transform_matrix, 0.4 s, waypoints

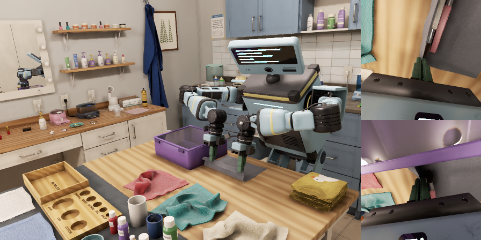R 494 -92 52, 21 0 -98, -98 0 -21, 2. L 495 83 52, 22 0 -98, -98 0 -22, 2. Base. Camera 1397 818 619, -60 -75 -27, -77 64 -7
right matrix: 0.002 -0.979 0.206 0.494 -1.000 -0.003 -0.002 -0.092 0.003 -0.206 -0.979 0.052; gripper: 0.002
left matrix: 0.000 -0.975 0.220 0.495 -1.000 0.000 -0.001 0.083 0.001 -0.220 -0.975 0.052; gripper: 0.002
base: 0.000 0.000 0.000

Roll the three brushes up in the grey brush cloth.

right matrix: 0.001 -0.973 0.232 0.486 -1.000 -0.001 -0.003 -0.091 0.003 -0.232 -0.973 0.052; gripper: 0.004
left matrix: -0.001 -0.967 0.254 0.487 -1.000 0.001 -0.003 0.084 0.002 -0.254 -0.967 0.051; gripper: 0.004
